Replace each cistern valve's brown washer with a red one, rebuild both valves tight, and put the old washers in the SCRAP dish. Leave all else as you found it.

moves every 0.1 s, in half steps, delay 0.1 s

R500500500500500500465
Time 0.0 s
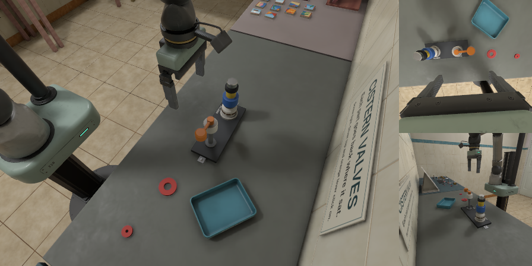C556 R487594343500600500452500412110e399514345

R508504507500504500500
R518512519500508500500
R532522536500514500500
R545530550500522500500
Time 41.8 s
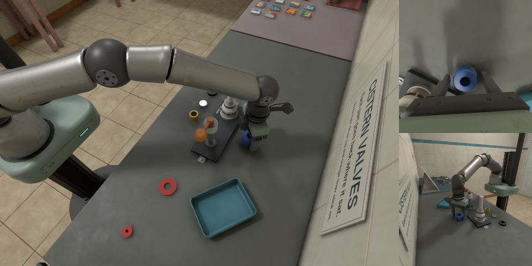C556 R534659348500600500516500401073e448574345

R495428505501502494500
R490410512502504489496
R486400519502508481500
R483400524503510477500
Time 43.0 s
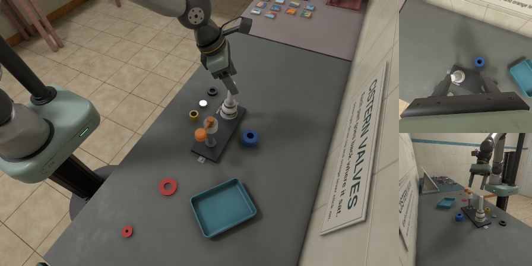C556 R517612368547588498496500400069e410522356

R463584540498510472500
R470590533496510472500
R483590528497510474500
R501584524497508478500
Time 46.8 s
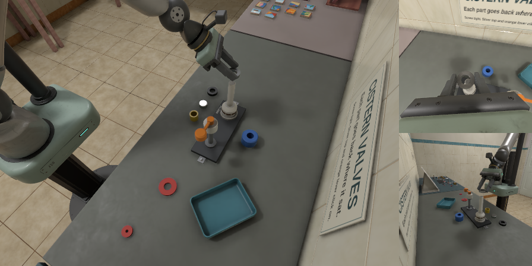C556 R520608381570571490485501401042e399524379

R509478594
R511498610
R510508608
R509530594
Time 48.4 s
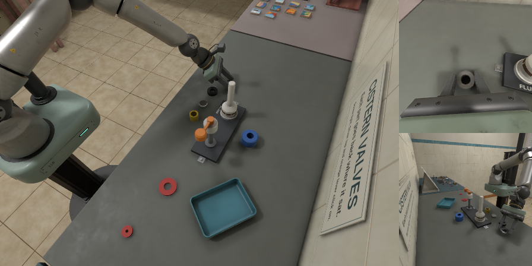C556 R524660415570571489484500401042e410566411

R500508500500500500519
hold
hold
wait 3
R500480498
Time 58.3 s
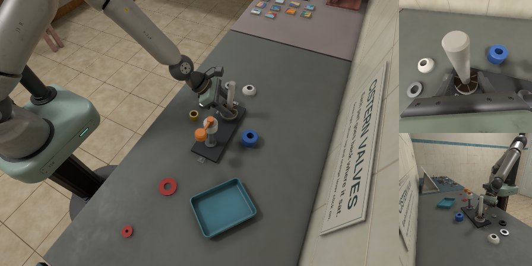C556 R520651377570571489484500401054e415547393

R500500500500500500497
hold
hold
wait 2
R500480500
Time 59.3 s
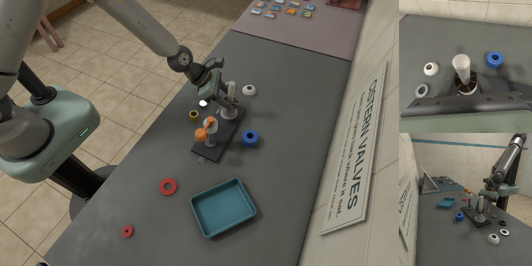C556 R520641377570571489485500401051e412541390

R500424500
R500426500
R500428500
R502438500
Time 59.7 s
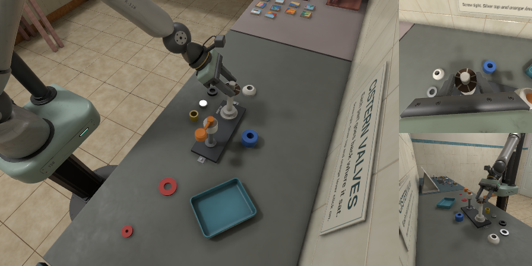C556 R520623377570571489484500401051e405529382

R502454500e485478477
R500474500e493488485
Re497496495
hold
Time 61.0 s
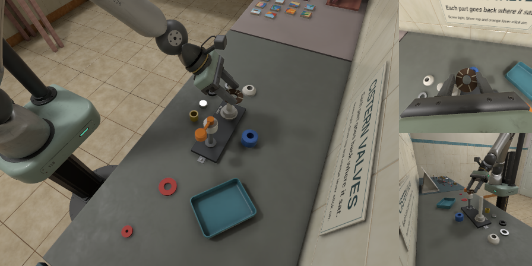C556 R519616354569571486479500402051e405522366

R494500393498508500500
R494504393500508500500
R495512397500508500500
R495528399500506500500
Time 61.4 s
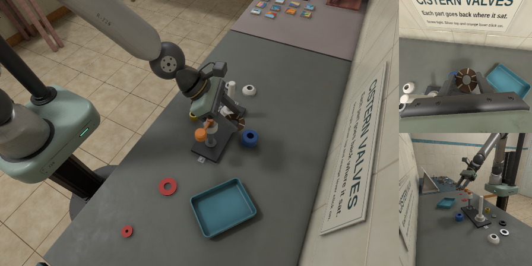C556 R517617333568571482474500403051e407520357

R494544405500506500500
R496558413500508500500
R496568421500508500500
R495574426500508500500e551540481
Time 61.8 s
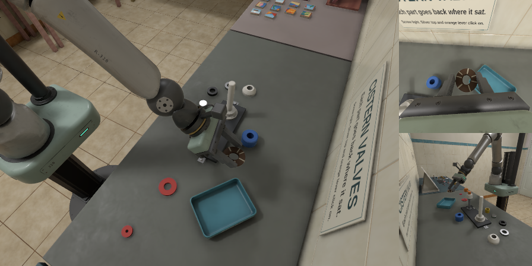C556 R516626312567571478469500405051e413523346

R495576427500508500500
R496578431500506500500
R497578435500506500500
R498576460
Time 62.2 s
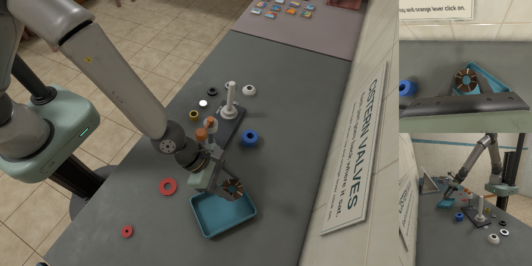C556 R515645294566571474464500407051e427536339

R499570484
R499554494
R500534498
R500516502
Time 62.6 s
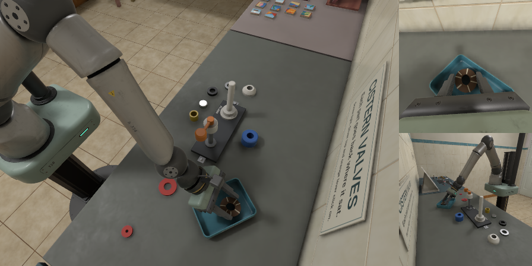C556 R515657290566571474463500407051e433543339

R500506502500502500512
hold
R500500500
hold
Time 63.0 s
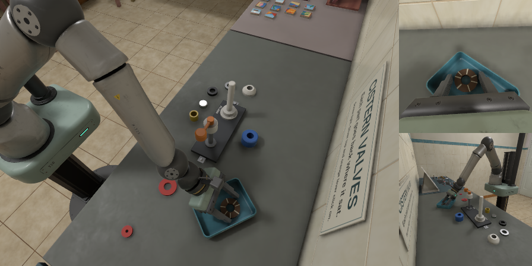C556 R515660291565571473462500408063e434545340

hold
hold
R500480500
R496460501
R479448506500502500500
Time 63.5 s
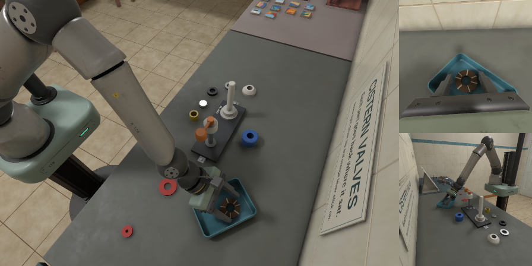C556 R515655291565571473462500408063e432542339

R458452515500506500505
R434472524500510500500e467466556
R414498530500512500500
R407510534500512500500
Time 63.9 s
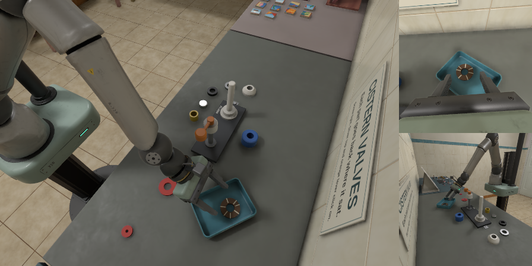C556 R501649296564571469456500410068e425534349

R405512532500514500500
R407512534498514500500
R407510534498514500500
R409510531500514500500
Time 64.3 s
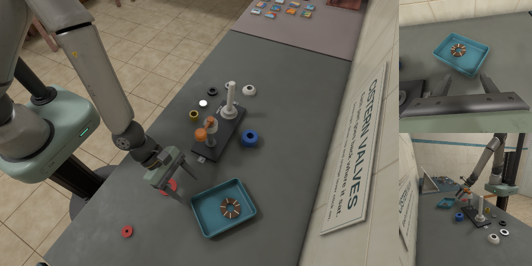C556 R483651302561570463448500414068e421532360

R416510528500512500500e478498552
R435508524500508502500e482502543
R454506516500506502500e488502529
R475504507500504500500e493502514
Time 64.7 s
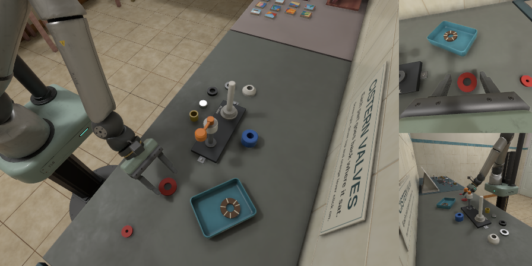C556 R466653308557571459442500419068e415532372

Re499500504
hold
hold
hold
R505516497
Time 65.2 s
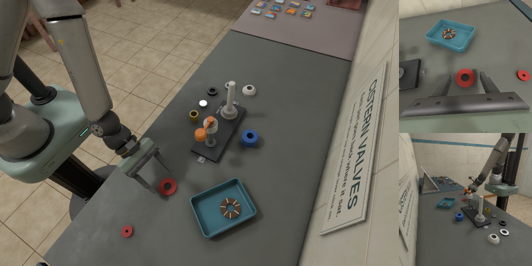C556 R464653309557571458441500419068e415532372

R513530493
R517534492
R515528493
R509518496
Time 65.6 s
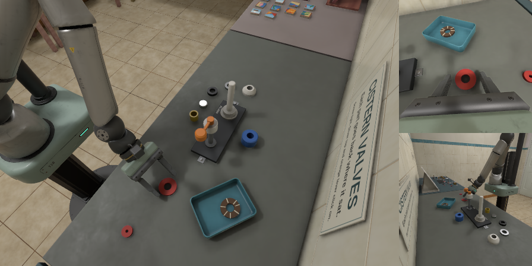C556 R467659307557571458441500419068e422538372

R504508499
hold
hold
R500500500500500500497
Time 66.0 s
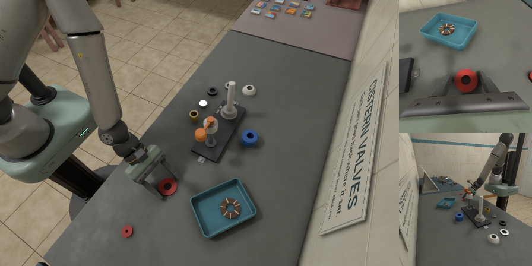C556 R468661307557571458441500419068e423539372

hold
R500500500500500500497
hold
R500500500500500500497
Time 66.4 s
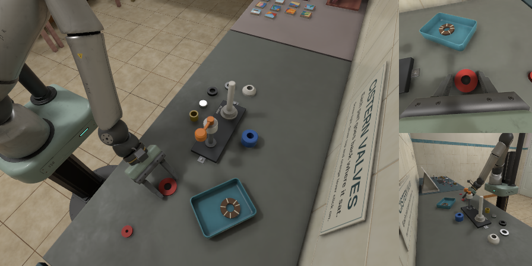C556 R468661307557571458441500419062e423539372

hold
R500500500500500500497
hold
R500500500500500500497
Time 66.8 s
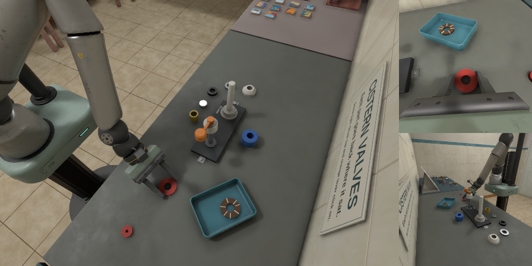C556 R468661307557571458441500419056e423539372

hold
hold
R500500500500500500497
hold
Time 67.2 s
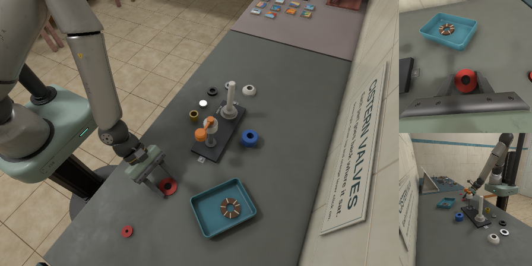C556 R468661307557571458441500419050e423539372

hold
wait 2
R500478502
R503452505500498500500
R514428519500494500500
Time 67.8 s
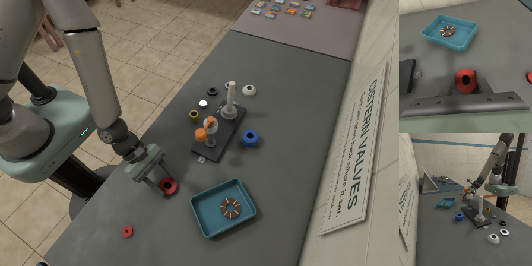C556 R468657307557571458441500419050e421537371

R525414534500490500500
R531406542500488500500
R534404544500488500500
R534404544500488500500
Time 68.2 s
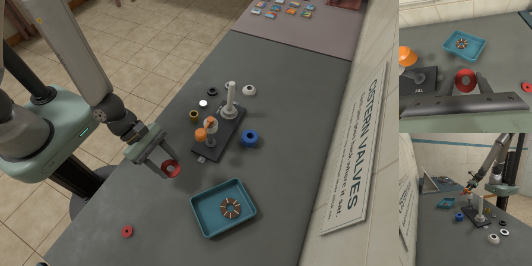C556 R475636316561571464448500414050e400520370

R534404546500486500500
R537406548500486500500
R539410551500486500500
R546422562500486500500
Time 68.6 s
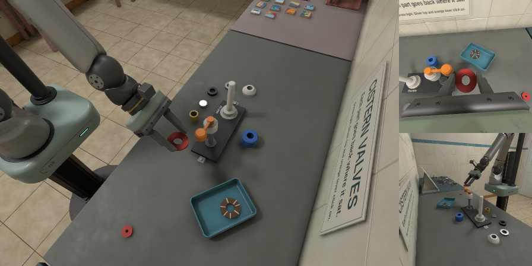C556 R482615326564571471458500409050e383512369

R554438571500486500500
R562464581498486498500
R566484588500486498500
R568500590500486500500
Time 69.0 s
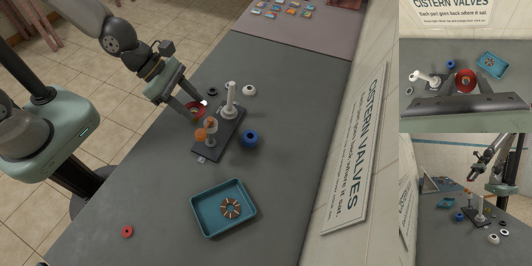C556 R495606344567571477468500405050e383514374

R567508588500486500500
R566516590500486500500
R564520591500486500500
R563524585500486500500
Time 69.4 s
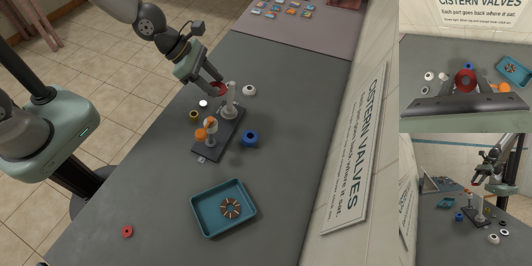C556 R510609363568571484477499403050e392521381

R557528578502488498500
R542532555502492498500
R523530534500494500500
R509520514
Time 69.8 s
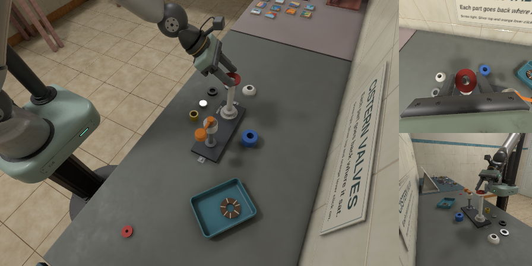C556 R519616376570571489484500401050e401528385

R503508504
hold
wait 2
R500502500
R500506500
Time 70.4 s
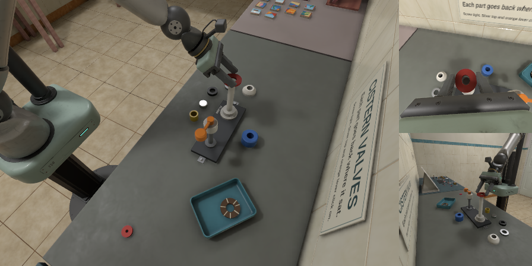C556 R520617377570571489485500401050e401529385

R500514500
R500520500
R500526500
R500530500
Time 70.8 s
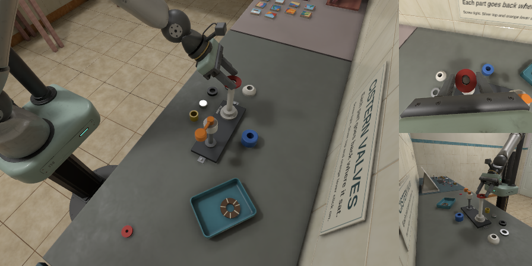C556 R520620377570571489485500401050e403530386

R500538500
R500542500
R500544500
R500544500
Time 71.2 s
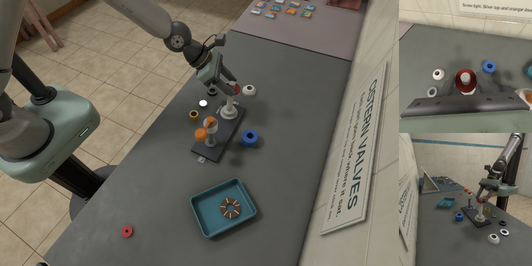C556 R520629377570571489485500401050e407534387

R500546500
R500544500
R498544500
R500542500
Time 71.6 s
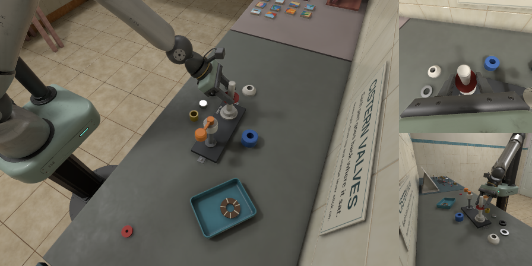C556 R520639377570571489484500401050e411539389

R500544500
R500542500
R500536500
R500528500
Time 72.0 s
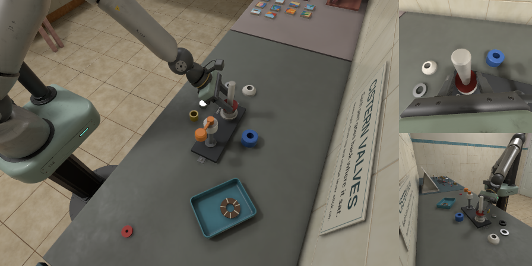C556 R520648377570571489484500401050e415544390

R500518502
hold
R500500500
hold
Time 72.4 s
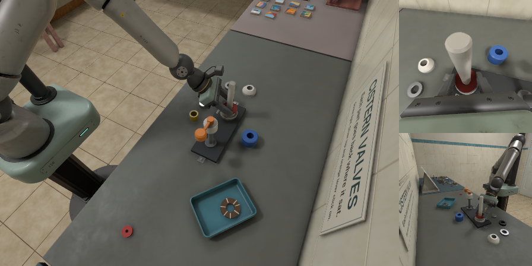C556 R520651377570571489485500401050e416545391

hold
R500500500500500500522
hold
hold
hold
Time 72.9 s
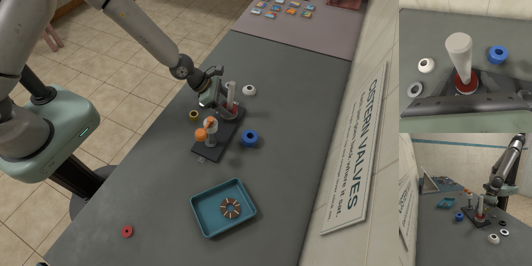C556 R520651377570571489485500401072e416545391

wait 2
R480492502
R458482507
R437464513
R434452516500500500506
